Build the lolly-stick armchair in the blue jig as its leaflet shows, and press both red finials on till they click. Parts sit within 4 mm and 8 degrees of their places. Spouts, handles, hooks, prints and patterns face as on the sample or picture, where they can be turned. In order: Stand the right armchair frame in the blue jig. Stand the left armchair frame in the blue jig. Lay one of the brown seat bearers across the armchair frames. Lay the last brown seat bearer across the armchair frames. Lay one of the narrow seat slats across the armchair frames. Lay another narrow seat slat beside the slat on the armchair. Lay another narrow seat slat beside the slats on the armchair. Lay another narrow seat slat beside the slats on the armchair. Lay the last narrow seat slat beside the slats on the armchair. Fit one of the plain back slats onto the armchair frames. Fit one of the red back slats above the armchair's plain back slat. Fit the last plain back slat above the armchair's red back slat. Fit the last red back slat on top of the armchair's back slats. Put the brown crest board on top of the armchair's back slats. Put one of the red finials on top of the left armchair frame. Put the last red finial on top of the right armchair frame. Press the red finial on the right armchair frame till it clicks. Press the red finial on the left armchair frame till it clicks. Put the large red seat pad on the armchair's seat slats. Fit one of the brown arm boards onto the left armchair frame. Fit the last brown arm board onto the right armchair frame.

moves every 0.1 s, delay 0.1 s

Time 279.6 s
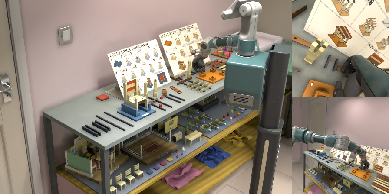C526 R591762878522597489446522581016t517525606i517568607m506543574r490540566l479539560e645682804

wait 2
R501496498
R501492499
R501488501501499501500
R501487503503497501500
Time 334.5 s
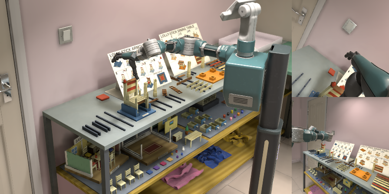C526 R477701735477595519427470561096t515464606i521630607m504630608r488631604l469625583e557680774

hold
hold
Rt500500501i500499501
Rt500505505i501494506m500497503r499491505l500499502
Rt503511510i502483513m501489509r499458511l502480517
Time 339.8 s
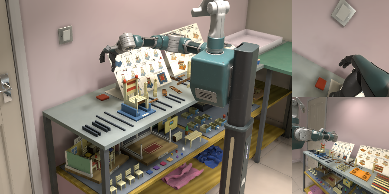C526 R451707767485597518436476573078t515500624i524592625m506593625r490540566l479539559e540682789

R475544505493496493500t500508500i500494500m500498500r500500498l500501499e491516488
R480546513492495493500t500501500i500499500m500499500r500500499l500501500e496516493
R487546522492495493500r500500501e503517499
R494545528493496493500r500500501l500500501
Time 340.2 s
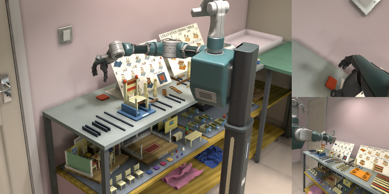C526 R441725768494600507430490571067t515507624i524588625m506590625r490540565l479539559e536689784

R500539530494496494500t500498500
R503534527496497496500
R503529517498498498500
R502526507499499499500
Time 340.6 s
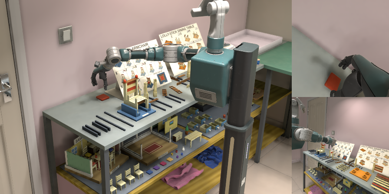C526 R441743780503600498426503567071t515504624i524590625m506590625r490540566l479539560e539696785

R501519501
R500513499
hold
R501501499
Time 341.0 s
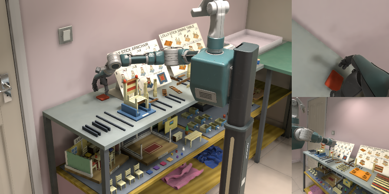C526 R441752783504600497425505566071t515504624i524590625m506590625r490540566l478539560e540700785

R501499499
hold
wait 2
R501501499
R501503499501501501500
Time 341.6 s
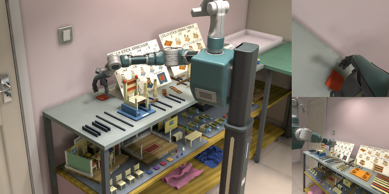C526 R441752782504600497425505566071t515504624i524590625m506590625r490540566l478539560e540701785

R502505498501502502500
R502505498502502502500
R502505499502502501500
R501505499502502501500
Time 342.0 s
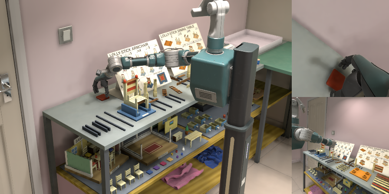C526 R441754782502600499427502568071t515504624i524590625m506590625r490540566l478539560e541702785

R501505498501502502500
R501505498
R501506499
R501506499e498499499
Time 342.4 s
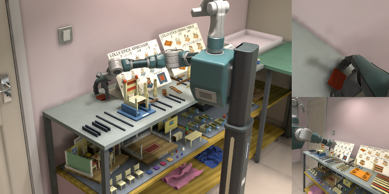C526 R442757782500600500428500570071t515504624i524590625m506590625r490540566l478539560e541704785

R501505499
R500503500
R500504499
R500503498
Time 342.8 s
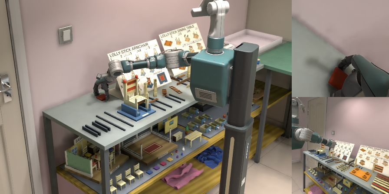C526 R442759783500600500428500570071t515504624i524590625m506590625r490540566l478539560e541704785

R501502499
R501502499
hold
R500499499
hold
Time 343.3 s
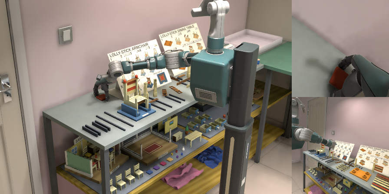C526 R442760783500600500428500570071t515504624i524590625m506590625r490540566l478539560e541704785

hold
R501499498
Rm500500501
hold
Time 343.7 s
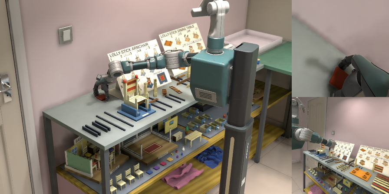C526 R442760782500600500428500570071t515504624i524590625m506590625r490540566l478539560e541704785

Rt500503500i500498500m500498500
R501498499t500506500i500494500m500493500
R501497499t500506500m500489500
R500496499t500506500i500494500m500495500
Rt500505500i500495500m500496500
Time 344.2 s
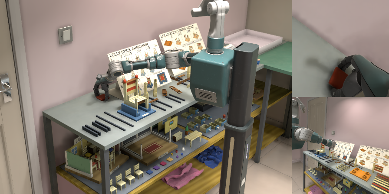C526 R442759782500600500428500570059t515509624i524584625m506582626r490540566l478539560e541704785

Ri500498500
R501500498t500508500i500497500m500495499r500500498l500500498
Rt500512499i499494500m500493499r500500497l501500497
R501500499t500512499r500500497
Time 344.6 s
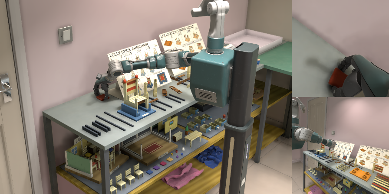C526 R442759782500600500428500570049t515515624i524580625m506579625r490540565l478539559e541704785

Rt500507499i500495499m500495499r500500497l501501497
Rt500504500i500496500r500500497
Rt500502500i500498500m500497500r500500497l500500498
Rt500501500r500501498l500500498
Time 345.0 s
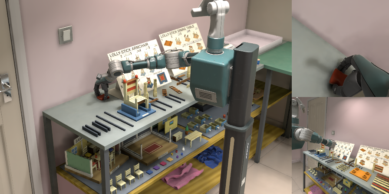C526 R442759782500600500428500570042t515519624i523576625m506576625r490540561l479540555e541704785

Rl500500499
R500495499t500502500r500501501l500500501
R500489499t500502500m500498500r500500502l500500502
R500479498t500502500i500499500r500500503l500499503
R500470497t500502500
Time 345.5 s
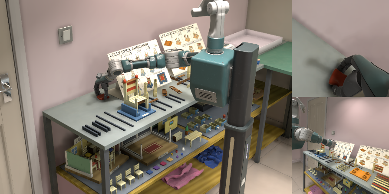C526 R442757783500600500428500570044t515517624i523576625m506575625r490541561l478540555e541703785

R499459496r500500502
R498452494t500502500l501500501
R499453490501498499500e493476500
R501460485501494499500r500500501e495478501
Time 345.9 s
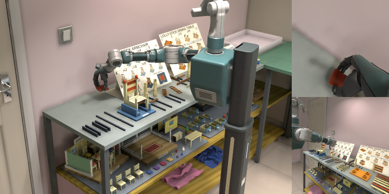C526 R441741782500600500428500570044t515516625i523576625m506575626r490541564l479539557e540697786

R506469480502489498500l500500501
R510476476502485498500
R513479472502483498500m500499500
R514479471503481498500
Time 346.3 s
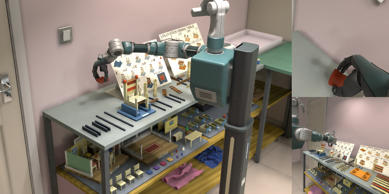C526 R443727774502600503419500559044t515516625i523576625m506575626r490541564l479539558e540689788

R516479472503481498500
R517479473503481498500
R518479474502481499500
R519479475502481499500e506489507
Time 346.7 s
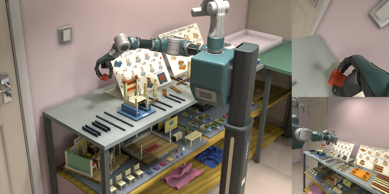C526 R449718763503600508406500534045t515516625i523576625m506575626r490541565l479539558e542686791

R520479477503481499500
R520479478503480499500
R522481480503480499500
R523482481503481499500
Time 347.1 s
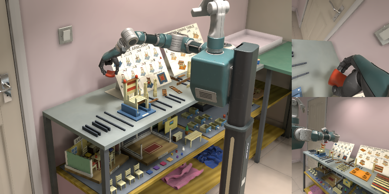C526 R457709754501599512400500506045t515516625i523576625m506575626r490541565l479539558e546682794

R524486482503481500500
R525491483503481500500
R526496485503481500500
R527498486503481500500
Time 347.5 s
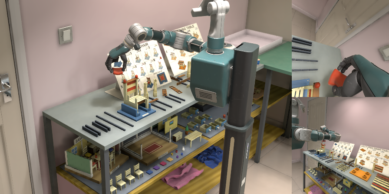C526 R467703747497599517403500478045t515516625i523576625m506575626r490541565l479539558e550681798

R528500487502481500500e515502510
R529501489502481501500e518503511
R530504491503481501500e519507511
R530507491502481501500e521507511
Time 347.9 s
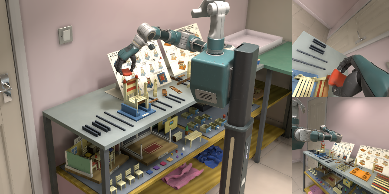C526 R479703742490598519413501451045t515516625i523576625m506575626r490541565l479539558e556682802

R528513493502483501500e521511510
R525516495502485501500
R520525496501488500500
R514532497501492500500
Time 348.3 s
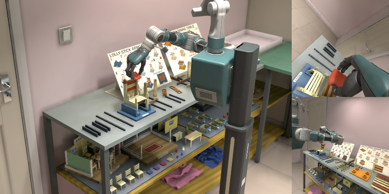C526 R490708739483597519428501431045t515516625i523576625m506575626r490541565l479539558e565686806

R508535497500495500500
R504532498
R502524499
R501516499501500500500
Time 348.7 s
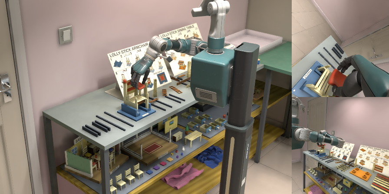C526 R494722739482597517434501425045t515516625i523576625m506575626r490541565l479539558e571694808

R501507498
R500502498
hold
hold
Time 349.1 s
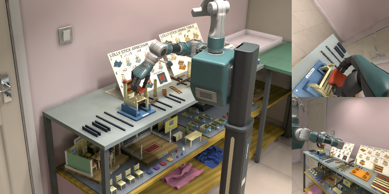C526 R495726739481597518434501425044t515516625i523576625m506575626r490541565l479539558e572696807

R499503499
R497507500
R495512502
R495516502
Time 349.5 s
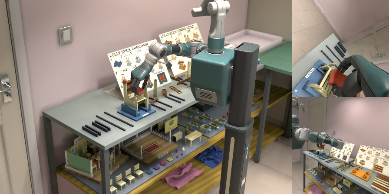C526 R494728739482597518434501425044t515516625i523576625m506575626r490541565l479539558e572697807

R497517502
R498516501500500501500
R499514500
R500510499
